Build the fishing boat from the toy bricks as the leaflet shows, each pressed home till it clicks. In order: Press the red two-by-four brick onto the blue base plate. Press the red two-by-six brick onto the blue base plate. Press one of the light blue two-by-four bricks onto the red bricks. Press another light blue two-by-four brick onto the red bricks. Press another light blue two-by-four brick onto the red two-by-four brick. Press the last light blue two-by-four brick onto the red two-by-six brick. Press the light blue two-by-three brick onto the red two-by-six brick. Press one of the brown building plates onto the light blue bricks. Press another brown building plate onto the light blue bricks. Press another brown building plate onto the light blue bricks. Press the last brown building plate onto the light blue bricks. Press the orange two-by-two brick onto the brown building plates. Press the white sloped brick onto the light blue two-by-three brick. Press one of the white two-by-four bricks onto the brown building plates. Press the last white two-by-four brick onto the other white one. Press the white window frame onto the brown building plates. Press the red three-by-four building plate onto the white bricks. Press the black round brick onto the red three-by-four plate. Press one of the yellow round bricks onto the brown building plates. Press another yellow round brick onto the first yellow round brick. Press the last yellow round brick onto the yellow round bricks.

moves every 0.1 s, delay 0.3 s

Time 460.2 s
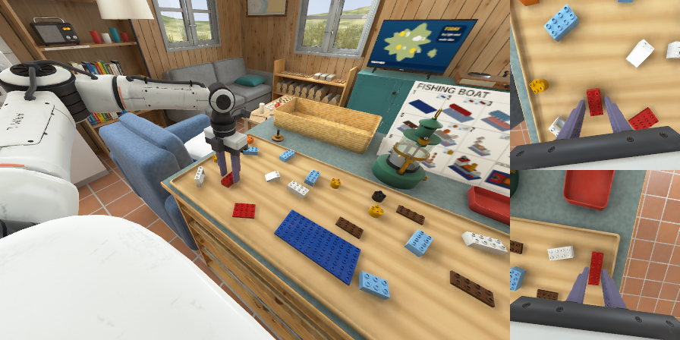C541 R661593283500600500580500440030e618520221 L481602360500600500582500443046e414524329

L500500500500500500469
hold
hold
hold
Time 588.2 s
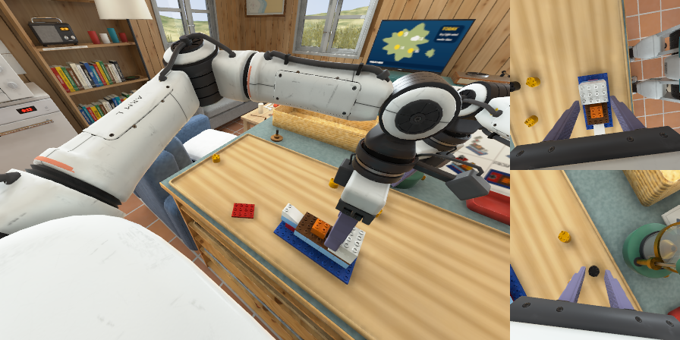C541 R599592342495598518596500527045e592528256 L547583301500600500439500421073e478515332

L454514523500487501500e451508510
L453515523500486501500e449510507
L453515523500486501500
L453515523500486501500
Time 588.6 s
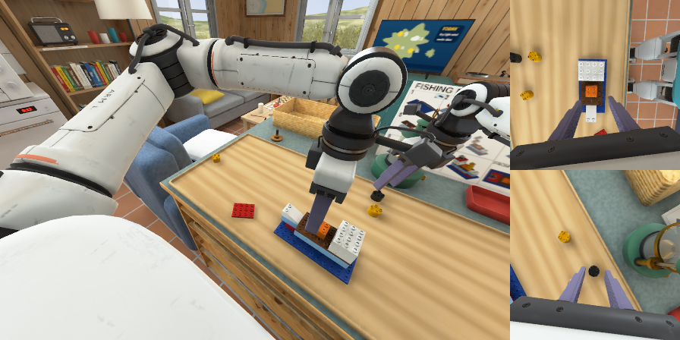C541 R599592342495598518596500527045e592528255 L533580307501600501454501411053e463513335

L453515523499486501500
L457514521500487501500
L462512518500488501500
L472508513500491501500
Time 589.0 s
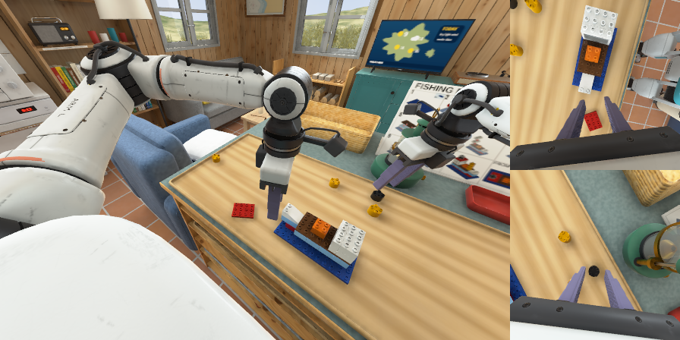C541 R599592342495598518596500527045e592528255 L512587318501600501474501403045e439519337

L483505509500495501500e482501493
L493503504e493498497
Le499500500
L500500500
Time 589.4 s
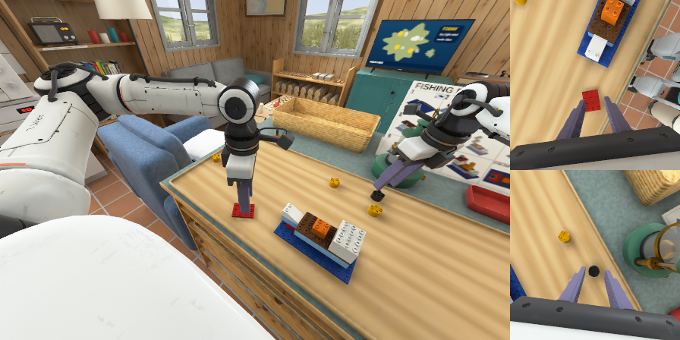C541 R599592342495598518596500527045e592528255 L496592325501600500492500400045e421526333

hold
hold
hold
hold
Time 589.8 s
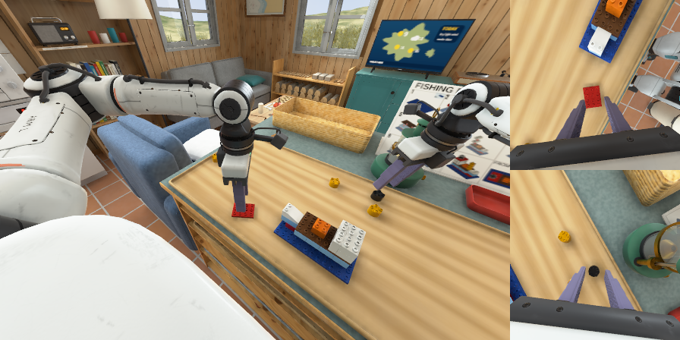C541 R599592342495598518596500527045e592528255 L494593327500600500493500400045e419525332

L500508503
L500516505
L500521505
L500523503
L500518501
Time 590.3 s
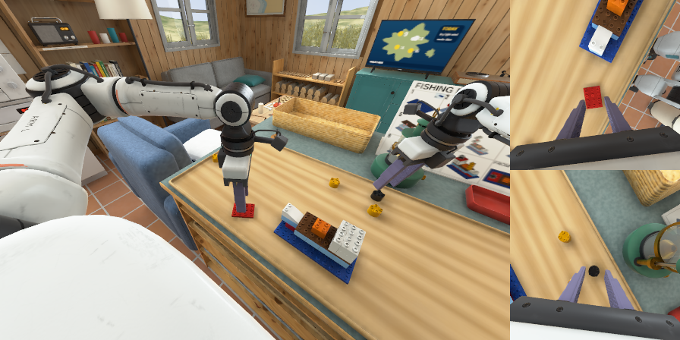C541 R599592342495598518596500527045e592528256 L494595327500600500493500400045e419526332

L500512500
hold
hold
L500501500500500500480
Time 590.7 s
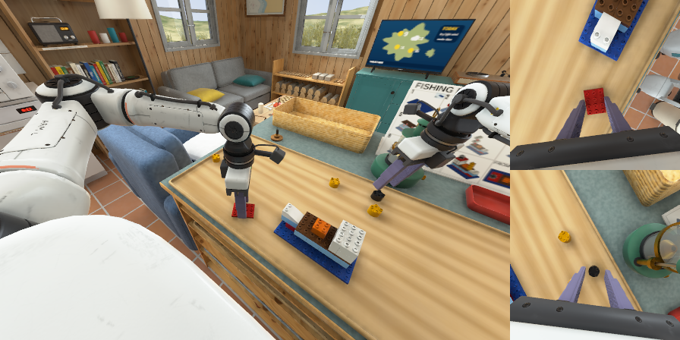C541 R599592342495598518596500527045e592528255 L494603328500600500493500400045e419529333

hold
hold
hold
hold
hold
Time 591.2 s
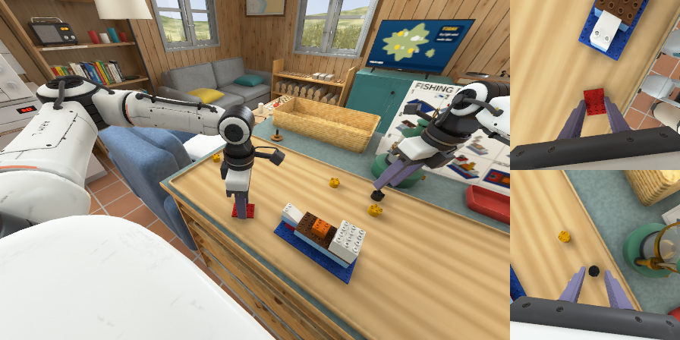C541 R599592342495598518596500527045e592528256 L494604329500600500493500400040e419529333

L500493500
L500482500500499500500
R500500500 L501466499500494500500
L503455498500489500500e502481498
L510453495500485500500
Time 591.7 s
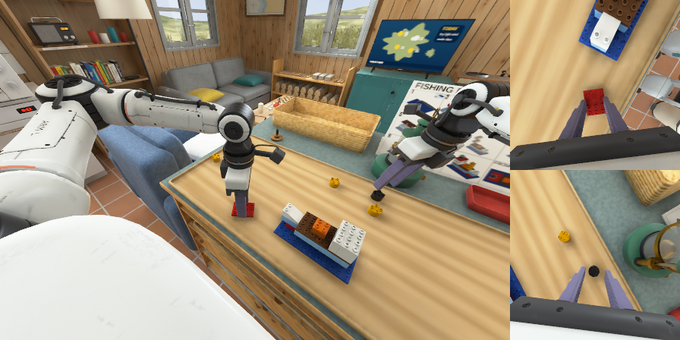C541 R599592342495598518596500527045e592528255 L494602328500600500493500400040e419529333

L518457490500484500500
L527466485500483501500
L535475481499483501500
L541486478499483500500e545478504
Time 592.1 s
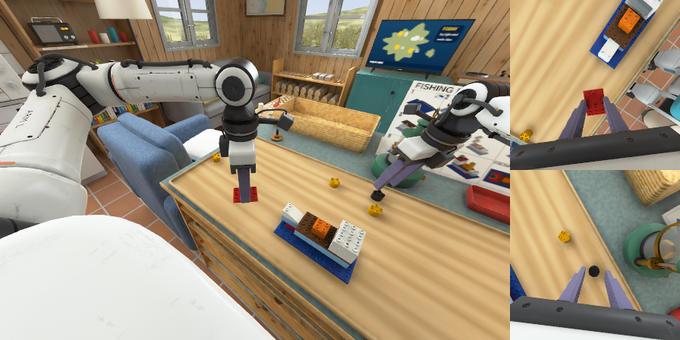C541 R599592342495598518596500527045e592528256 L497583327501600501512501401040e421522332

L545494476500483499500e547480501
L546498475500482499500e549484499
L546500474500482499500e549487496
L546501474500482499500e549489492
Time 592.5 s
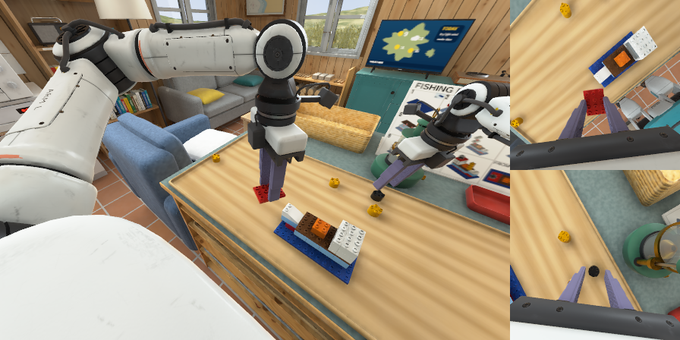C541 R599592342495598518596500527045e592528255 L513573318499600500537501407040e438512335

L546501475500482499500e548491488
L545502476500483499500e545492486
L542504477500484499500e542495485
L533507482500487499500e532499487
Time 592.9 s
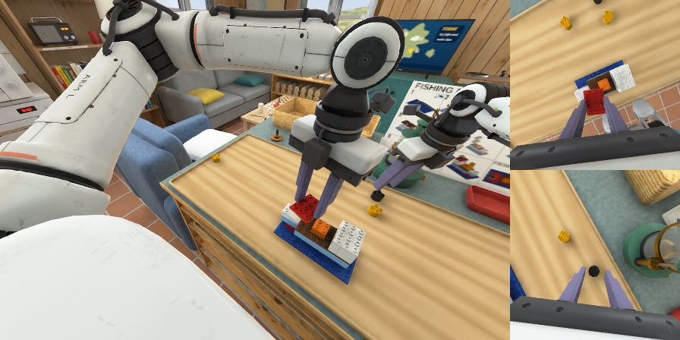C541 R599592342495598518596500527045e592528256 L534573307499600500561501421040e461506333

L523509488500492498500
L512509495500496498500
L504509499
hold
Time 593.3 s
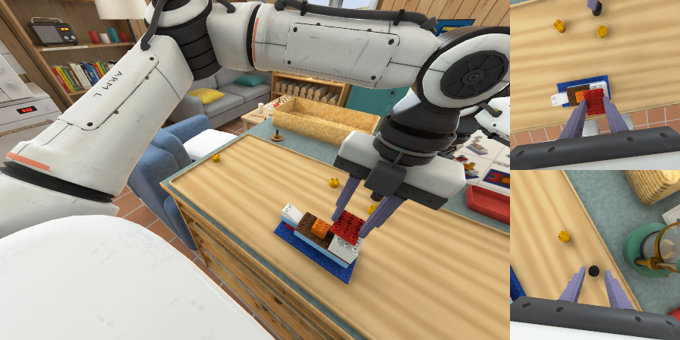C541 R599592342495598518596500527045e591528256 L550575298499600500577501436040e480503326

hold
L500500500
hold
hold
